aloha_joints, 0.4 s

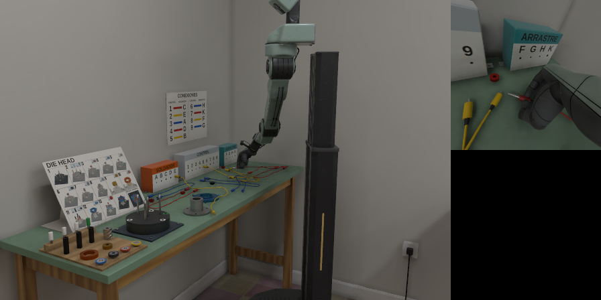R joints 81 34 43 30 -45 -17, 295 -667 -1, 33 10 -94, 29 -96 0, 0, tips 22 41 128, 25 67 131, 8 52 83, -13 48 74. Torso joints 778. Base. Camera 193 1939 586, 7 -98 -18, -100 -7 0
[1.422, 0.597, 0.756, 0.530, -0.791, -0.301, 0.00, 0.022, 0.041, 0.128, 0.025, 0.067, 0.131, 0.008, 0.052, 0.083, -0.013, 0.048, 0.074, 0.778, 0.000, 0.000, 0.000]

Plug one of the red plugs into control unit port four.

[1.425, 0.581, 0.826, 0.507, -0.838, -0.268, 0.00, 0.023, 0.049, 0.125, 0.026, 0.060, 0.127, 0.008, 0.052, 0.077, -0.013, 0.050, 0.069, 0.778, 0.000, 0.000, 0.000]
